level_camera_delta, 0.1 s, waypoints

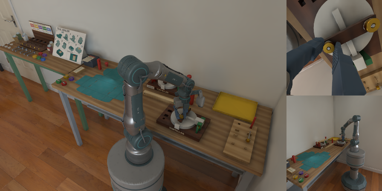R 229 885 907, 5 100 1, 98 -5 18, 25. Base. Camera 987, -1 62 78, 100 2 0

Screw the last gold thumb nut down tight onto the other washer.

R500500495500547500475 B500500500
